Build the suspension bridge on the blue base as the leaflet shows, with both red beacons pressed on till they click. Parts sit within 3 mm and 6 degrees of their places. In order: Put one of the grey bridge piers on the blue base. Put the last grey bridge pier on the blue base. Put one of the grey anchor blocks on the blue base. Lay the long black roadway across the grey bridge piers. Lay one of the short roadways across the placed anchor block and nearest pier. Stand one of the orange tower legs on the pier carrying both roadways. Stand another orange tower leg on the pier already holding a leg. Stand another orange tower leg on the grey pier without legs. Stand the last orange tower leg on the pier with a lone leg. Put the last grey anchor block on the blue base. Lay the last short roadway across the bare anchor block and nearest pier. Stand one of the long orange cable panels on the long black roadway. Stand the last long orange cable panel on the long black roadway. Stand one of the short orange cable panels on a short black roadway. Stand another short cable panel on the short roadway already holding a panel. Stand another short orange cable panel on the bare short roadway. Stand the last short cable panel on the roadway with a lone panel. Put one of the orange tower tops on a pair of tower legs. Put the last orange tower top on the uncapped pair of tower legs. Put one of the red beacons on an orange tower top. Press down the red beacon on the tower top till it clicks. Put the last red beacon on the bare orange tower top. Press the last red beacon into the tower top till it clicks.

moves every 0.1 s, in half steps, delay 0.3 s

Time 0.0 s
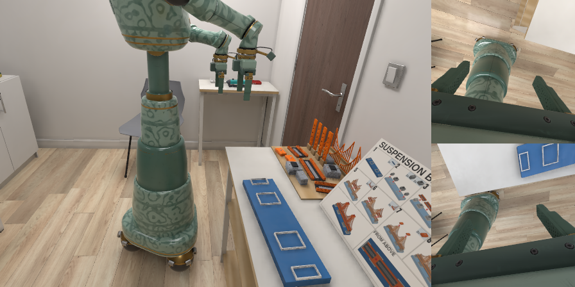C526 R527567487500600500512499401110e474486445 L507583565501600500512500401110e456517616

hold
R488496495
R472494485
R452488473
R434482465
R419476459
R413472460
R411466464
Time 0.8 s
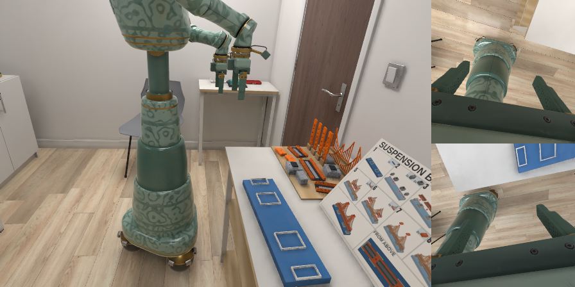C526 R518565482500600499512499401110e468480439 L507583565501600500512500401110e456517616

R410462466
R414460471
R422462476
R435468485
R454476490
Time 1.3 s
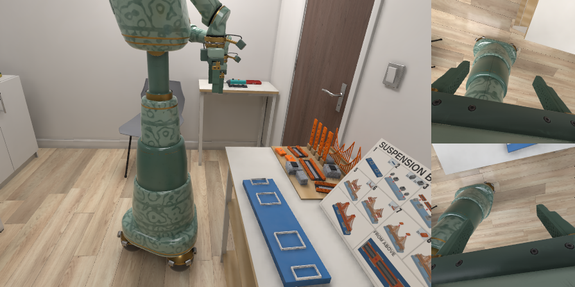C526 R495556473501600499512499401110e461455429 L507583565501600500512500401110e456517616

R475484495
R490494498
hold
hold
hold
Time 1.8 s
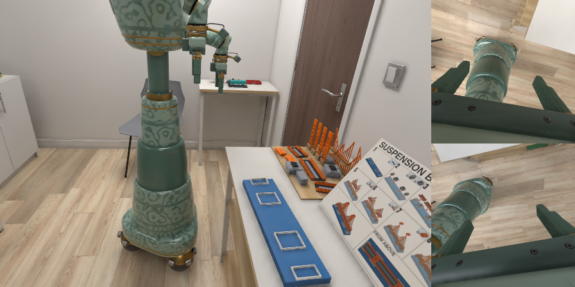C526 R485551470500600500512500401110e462442428 L507583565501600500512500401110e456517616

L499500503
L501504511
L502510526e506500524
L506516545500498500500e512500544
L508522562500496500500e513498559
L509526581500496500500e516496573
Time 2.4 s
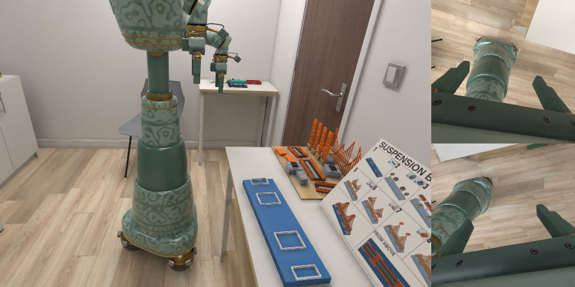C526 R485551470500600500512500401110e462442428 L507584566501600500512500401110e456517618

L509528599501494502500e517490588
L509528620502492504500e519482601
L508524638502488504500e518472611
L503518655502484504500e513460618
L498510666503480505500e508448622
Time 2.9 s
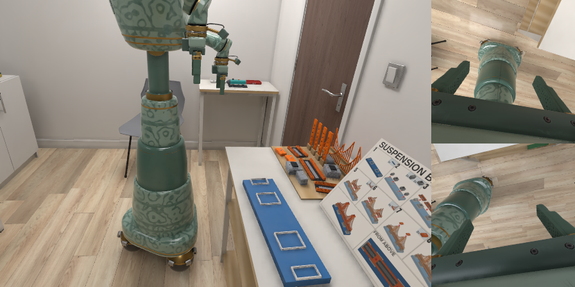C526 R485551470500600500512500401110e462442428 L509590586500600501516501401110e460515638

L491498679504474507500e502436623
L485486685504470507500e494424621
L478474686503466505500e484416615
L471464685502462504500e474408609
L464454675501458502500e465406596
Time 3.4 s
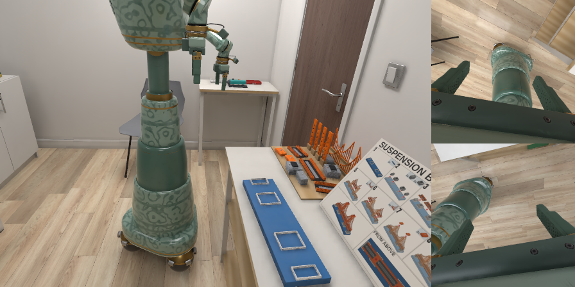C526 R485551470500600500512500401110e462442428 L509592633495600503536505407110e461501669

L459446666500454500500e457404582
L455442650502454499500e451410566
L454440635501456497500e449414554
R499500498 L454442615500458496500e448422543
L456446600501460493500e450430533
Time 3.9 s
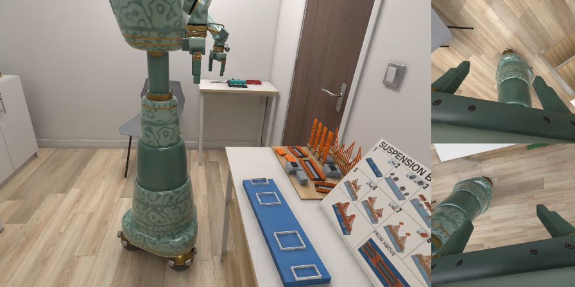C526 R485551470500600500512500401110e462442428 L500582674493600501566505425110e452477693

L459454581502466495500e456442523
L466460563502472495500
L474470545500478496500
L485480528501486497500
L493492513500494500500
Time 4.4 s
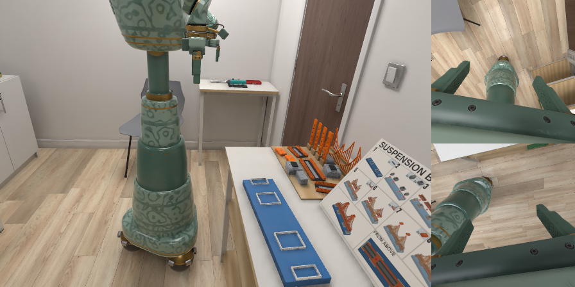C526 R485551470500600500512500401110e462442428 L488567702499600500589501454110e439460702

L499498503500498500500
hold
hold
hold
B501499496
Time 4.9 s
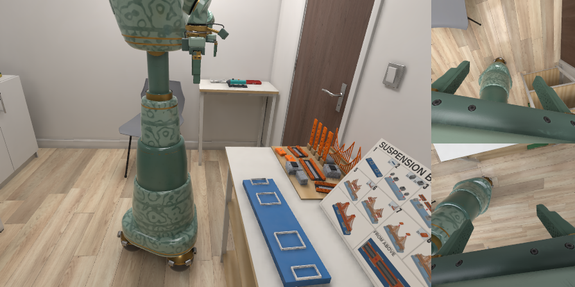C526 R485551470500600500512500401110e462442428 L486565706500600500592500460110e437457702

B502496487
B504492474
B507488460
B509484448
B510481438
L501498497 B511479431
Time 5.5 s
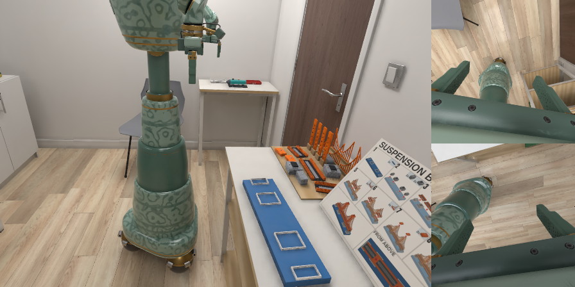C526 R480550465500600499506499400110e454442424 L497565700500600500589500454110e448457699

B512477425
B512475421
B512476422
B512476423
B512478428
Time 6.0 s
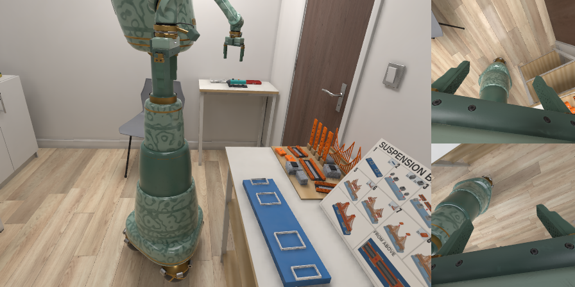C526 R458551444500600500478500403110e425442413 L540565664500600500573500431110e488457681

B510480435
B509483444
B507486455
B506490467
B503494480
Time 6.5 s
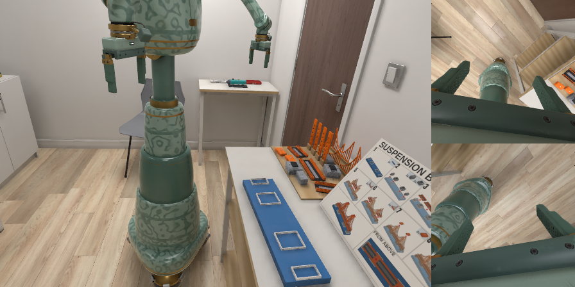C526 R435551431500600500455500410110e394442410 L566565627500600500554500416110e521457653

B503498490
B506498484
B514496468
B520493452
B522492446
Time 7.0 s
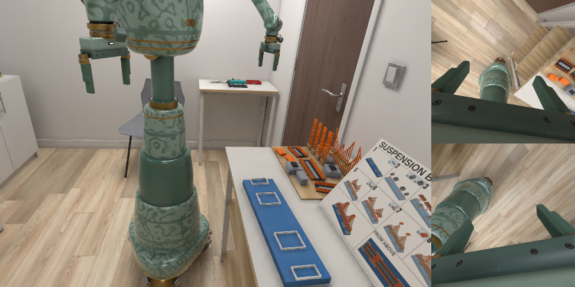C526 R428551430500600500450500414110e384442410 L572565616500600500549500413110e531457643

B520493451
B514495465
B506498485
B501500497
B500500499
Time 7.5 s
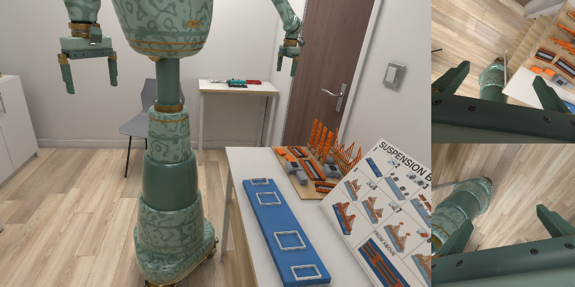C526 R418551424500600500436500423110e371442414 L591565585500600501534501406110e554457620

B501500496
B503499494
B504499493
B504499492
B504499490
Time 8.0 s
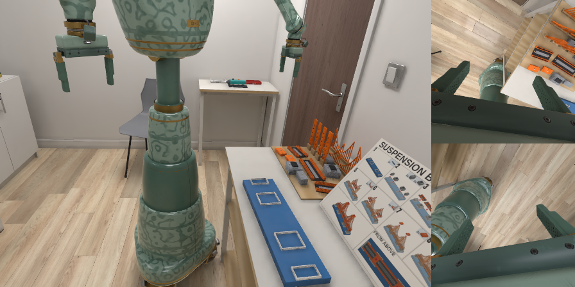C526 R417551426500600500435500424110e370442415 L592565583500600500532500405110e556457617

B504499489
B505498488
B506498486
B506498485
B506498484
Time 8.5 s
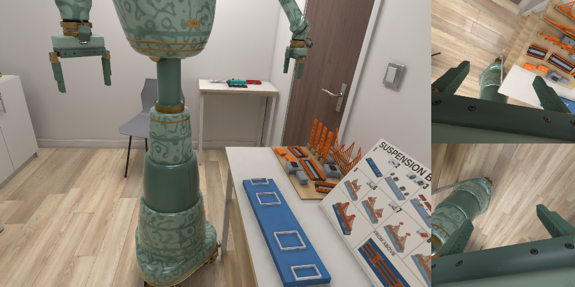C526 R414551425500600500432500426110e367442416 L595565576500600500529500404110e560457612

B507498484
B507498483
B507498483
B507498482
B508498482
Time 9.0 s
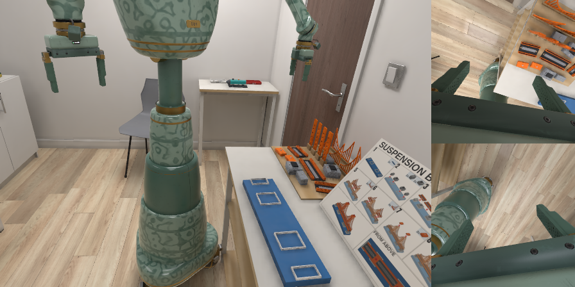C526 R410551424500600500428500430110e363442418 L600565565500600500523500403110e567457602

B508497481
B508497481
B507498482
B507498482
B507498483
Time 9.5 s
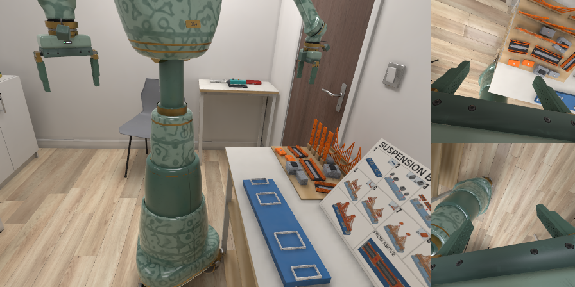C526 R406551424500600500424500435110e358442420 L604565551500600500517500401110e574457591

B507498483
B507498484
B506498484
B506498486
B506498486
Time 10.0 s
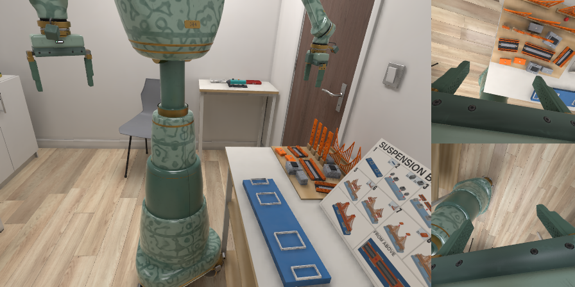C526 R402551424500600500420500440110e354442423 L607565539500600500511500401110e580457580

B505498488
B504499489
B504499491
B504499492
B503499493
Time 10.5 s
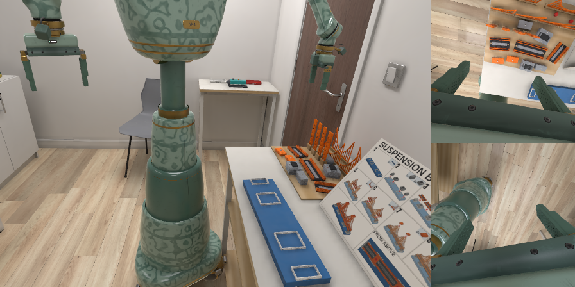C526 R398551424500600500417500444110e350442426 L609565528500600500506500400110e584457571

B502499495
B501500497
B500500498
hold
hold
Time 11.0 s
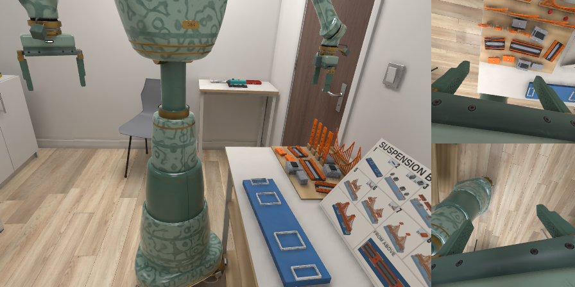C526 R397551424500600500416500446110e349442427 L610565524500600500504500400110e585457567

hold
hold
hold
hold
hold
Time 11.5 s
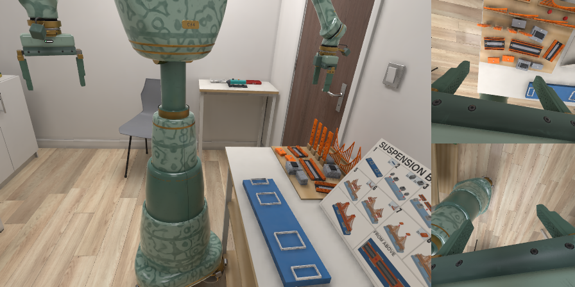C526 R397551424500600500416500446110e349442427 L610565524500600500504500400110e586457567

hold
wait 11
B502499497
B508495487
B516489474
B522485464
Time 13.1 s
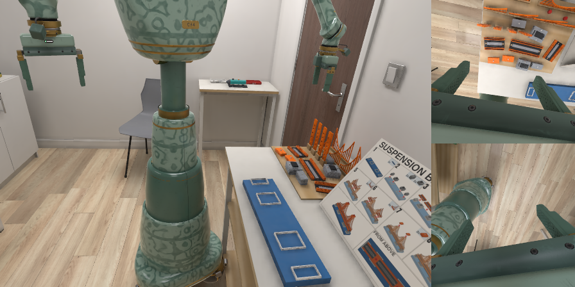C526 R396551424500600500416500446110e349442427 L610565523500600500503500400110e586457567

B524483460
B522485463
B517488471
B509494484
hold
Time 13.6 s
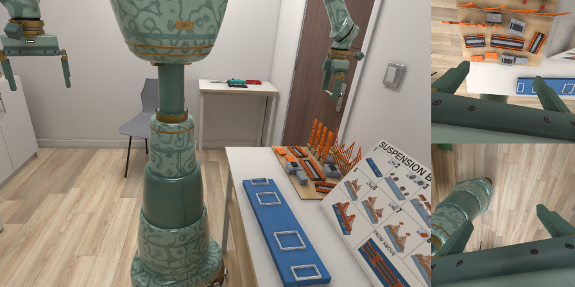C526 R385551418500600500409500458110e339442429 L610565489500600501490501400110e591457539

hold
hold
hold
hold
hold
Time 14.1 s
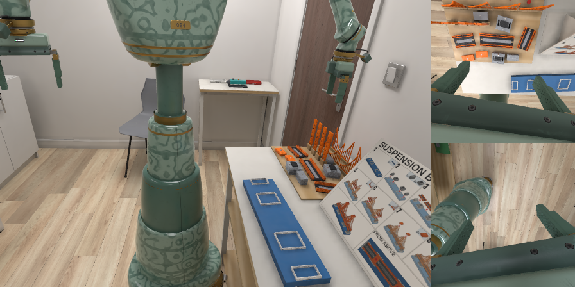C526 R384550420500600500409499459110e337442429 L610565487500600500489500401110e592457533

hold
hold
hold
hold
hold
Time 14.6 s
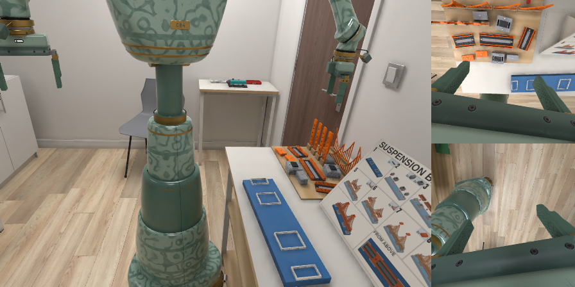C526 R383551419500600500409500459110e337442429 L609565486500600500489500401110e591457533

R500502500
R500504502
R500506502e500506500 Le501502504
R500508500 L500498500
R500510500
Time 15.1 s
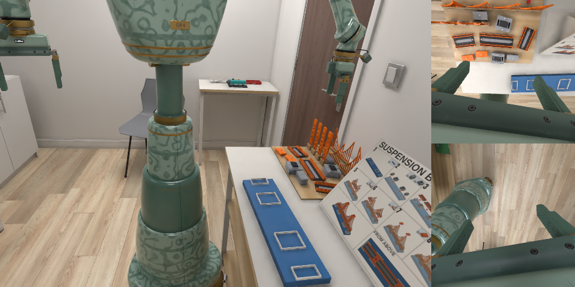C526 R384551419500600500409500459110e337442429 L609565486500600500489500401110e591457533

R498512498e500512500 Le500506508
R498518500e500514498
R500518500e502518498 Le498512513
R500518500e500520500 Le498508511
R500524500e500524500 Le498512511
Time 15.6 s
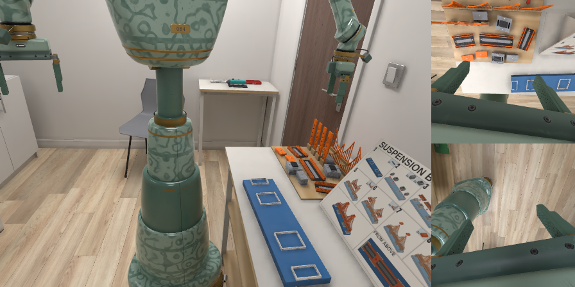C526 R383555419500600500409500459110e337446429 L609565486500600500489500401110e592459534

R500526500e500526500 Le498510511
R500528502e500528500 Le498514513
R500528500e500528500 Le498514513
R500530500e500530500 Le497516515
R500534500e500534500 L500498500e497518515
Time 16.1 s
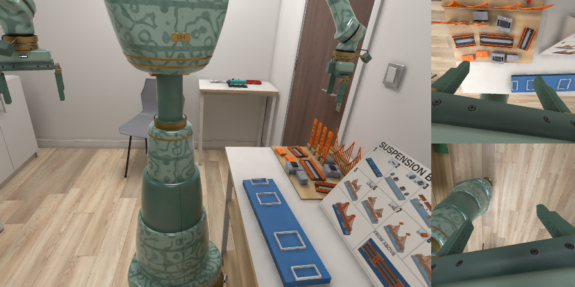C526 R383561419500600500409500459110e337452429 L609565486500600500489500401110e591461537

R500536500e500536500 Le497520515
R500536500e502536498 Le495520515
R500538500e502536498 Le495522515
R498540502e500538498 Le495524515
R500542500e500540500 Le495526515
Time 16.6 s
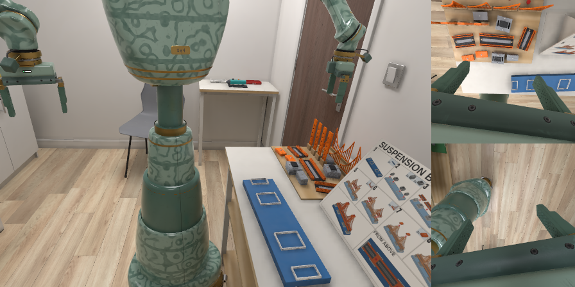C526 R384570419500600500409500459110e337461429 L609565486500600500489500401110e590466541

R500542500e500542500 Le493526516
R500544500e502544498 Le493528516
R500544500e502544498 Le493530516
R500546500e502546498 Le492532514
R500548500e502546498 Le492532514
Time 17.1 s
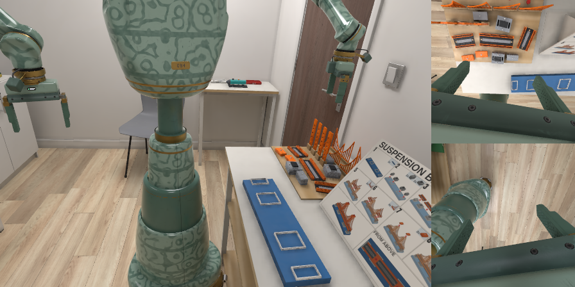C526 R383581419500600500409500459110e337472429 L609565486500600500489500401110e589473545

R500548500e501546496 Le492534514
R500548500e502546498 L500498500e492534512
R500548500e502546498 Le494534511
R500550500e500548498 L500500500e494528509
R498548502e500548498 Le495528507
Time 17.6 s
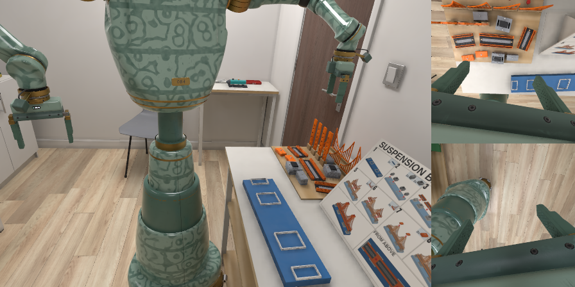C526 R383594419500600500409500459110e337484428 L609564486500600500489500401110e587481549

R500540500e502540498 Le495526505
R500540500e501538496 Le493530507
R500544500e503542495 Le493534507
R500544500e503542493 Le493534507
R500544500e503542493 Le495534505
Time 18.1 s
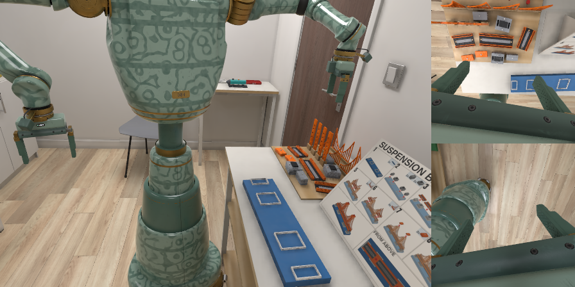C526 R383606419500600500409500459110e337496427 L609565486500600500489500401110e585489551

R500540500e503538495 Le495532505
R500540500e503538495 Le494530503
R500542500e503540493 Le494534503
R500546500e505542493 Le494536503
R498544502e504540491 Le496536501
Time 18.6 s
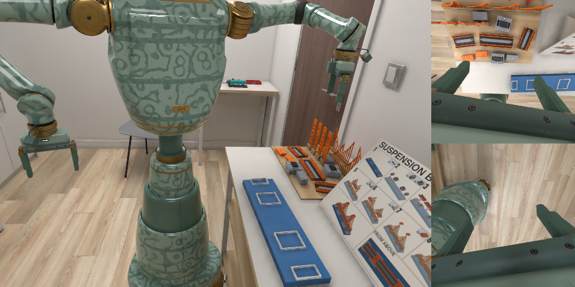C526 R383617419500600500409500459110e338506426 L609564486500600500489500401110e583497553

R498542502e505540493 L500500498e496532501
R500542500e503538493 Le496530499
R500540500e504538491 Le496532499
R500538500e506534489 Le496532499
R500536500e506532489 Le496532499
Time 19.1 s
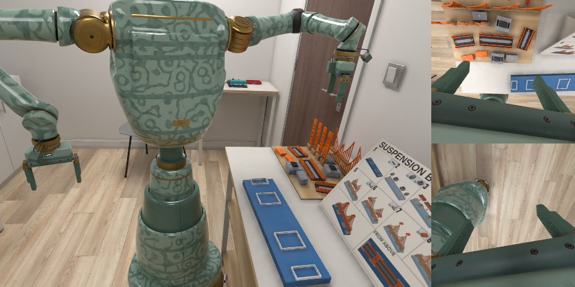C526 R383630419500600500409500459110e339517424 L609565486500600500489500401110e582506553

R500536500e506530489 Le495530497
R500534500e506530489 Le495526497
R500532500e504528491 Le497522496
R500528500e503526493 Le497518496
R498526500e503526493 Le497518496
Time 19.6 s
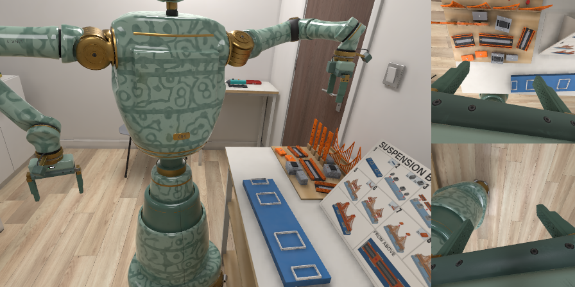C526 R383638419500600500409500459110e341525421 L609565486500600500488500401110e581514553

R498526500e503524493 L500502500e497516496
R500522500e503522493 Le497514496
R500520500e505520493
R500518500e501516496
R500516500e502516498 Le498508498
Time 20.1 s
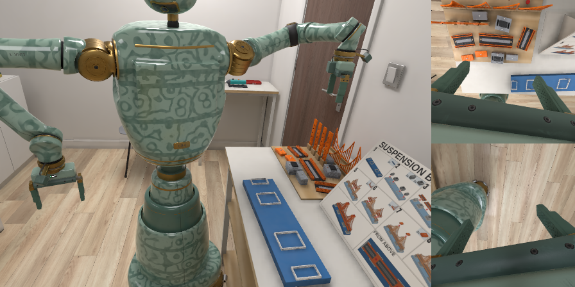C526 R383646419500600500409500459110e341532419 L609565486500600500488500401110e580518552

R500514502e501512496
R500510500
R500508500 L500502500
Re500508500 Le500504498
R500504502
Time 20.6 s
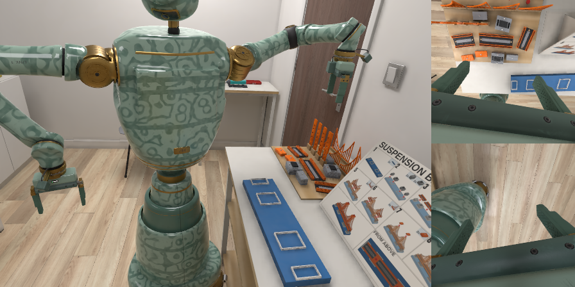C526 R383649419500600500409500459110e342535418 L609565486500600500489500401110e579520551

hold
L500498500
hold
hold
R500500500
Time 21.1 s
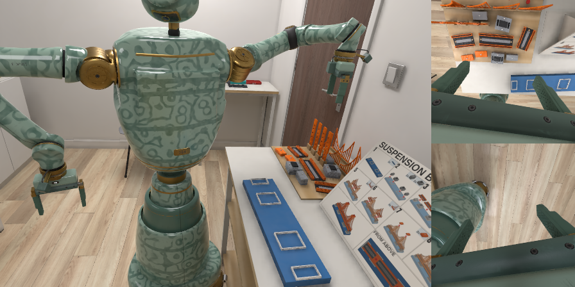C526 R383650419500600500409500459110e342536418 L609565486500600500489500401110e579520551

E507499
E526495
E555490
E586484
E616479
E639474
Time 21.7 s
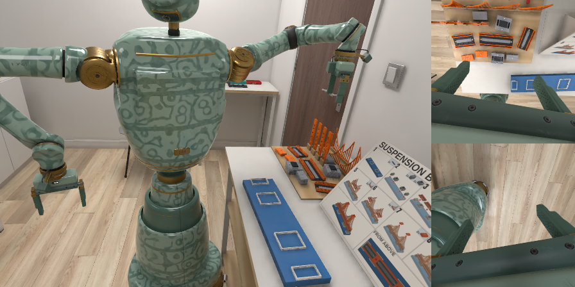C526 R383650419500600500409500459110e342536418 L609565486500600500489500401110e579520551

E656471
E666469
E667469
E658471
E641474
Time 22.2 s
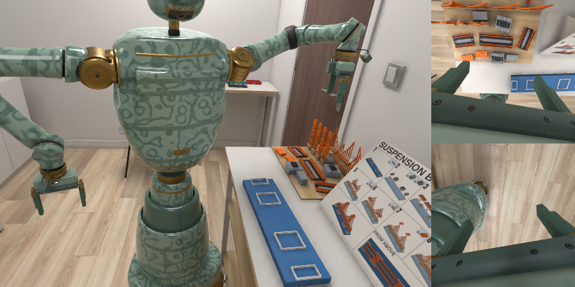C526 R383650419500600500409500459110e342536418 L609565486500600500489500401110e579520551

E617478
E586484
E553490
hold
hold
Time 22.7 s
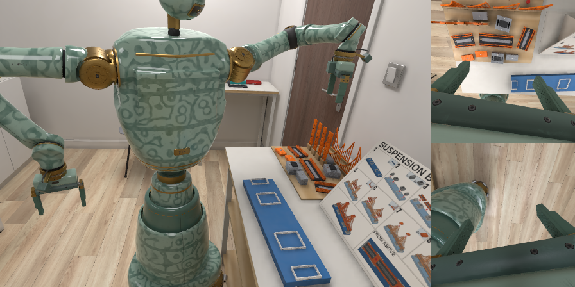C526 R383650419500600500409500459110e342536418 L609565486500600500489500401110e579520551

hold
hold
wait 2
L510498500
L523502502
L539530504
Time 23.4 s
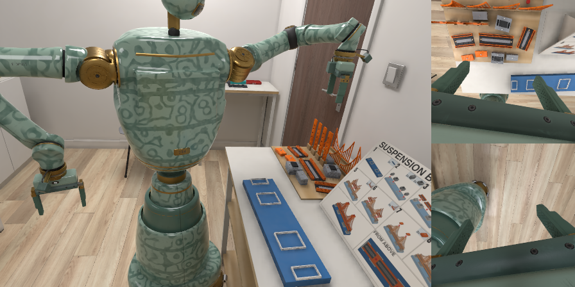C526 R383650419500600500409500459110e342536418 L609565486500600500489500401110e579520551

L552560506
L558582507
L556590507500500500472e518538489
L546594507e517538489
L537598504
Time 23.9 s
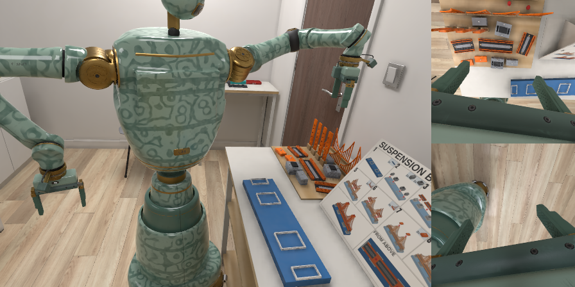C526 R383650419500600500409500459110e342536418 L618573487500600500489500401110e583525549

L525596502
L514588502
L507566503
L502544502
L500522500
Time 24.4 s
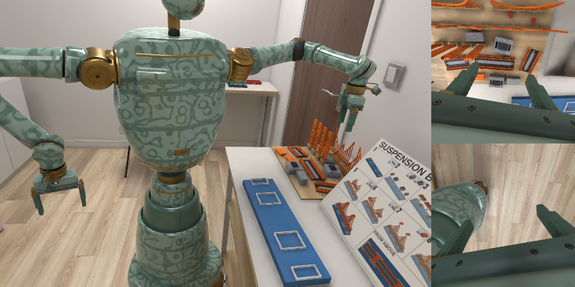C526 R384650419500600500409500459110e342536418 L628598488499600500489500401082e587533545

L498508500
hold
hold
L500516500
L500536500
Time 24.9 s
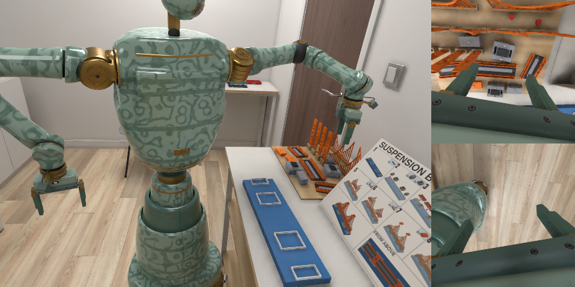C526 R383650419500600500409500459110e342536418 L628606488500600500489500401082e587533545

L500552502
L500556502500500498500
L498558500
L498558500
L500558502
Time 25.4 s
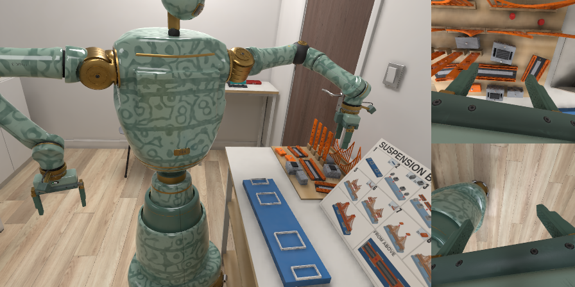C526 R383650419500600500409500459110e342536418 L629616488500600500489500401082e589535543

L500558502
L500558500
L500558500
L500558500
L500554502
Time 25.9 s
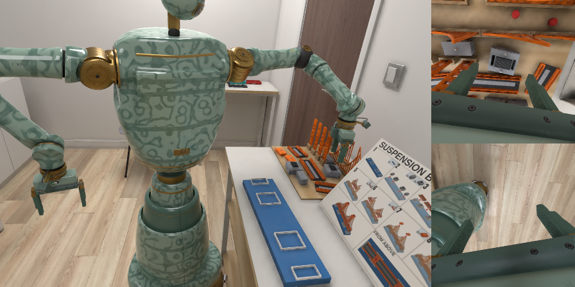C526 R383650419500600500409500459110e342536418 L628630488500600500489500401082e591539538

L498546500
L500534500
L500518500
hold
hold
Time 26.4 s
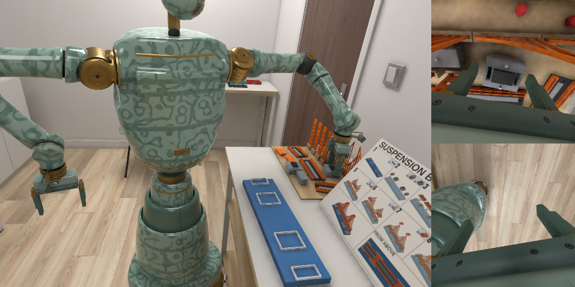C526 R383650419500600500409500459110e342536418 L628643488500600500489500401082e594544534

L500498500500500500479
L500500500
hold
hold
L500496500
